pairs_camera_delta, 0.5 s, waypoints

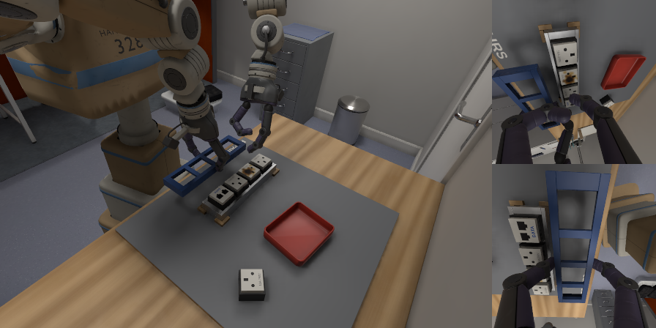R -88 -10 637, 6 63 77, -79 -44 42, 50, tips 0 -34 145, 0 33 146. L 12 -40 623, -15 97 21, 78 24 -57, 0, tips 0 0 146, 0 -12 108. Base. Camera 497, 6 -75 -66

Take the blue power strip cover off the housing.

R: position x=-18 y=+37 z=+38 rotation rx=+0.1 ry=-0.3 rz=+0.3 grip=-15 thumb thumb_x=+0 thumb_y=+43 thumb_z=-20 index index_x=+0 index_y=-57 index_z=-34 | L: position x=+1 y=+1 z=+1 thumb thumb_x=+0 thumb_y=+0 thumb_z=+0 index index_x=+0 index_y=+0 index_z=+0 | base forward=+0 left=+0 turn_left=+0.0
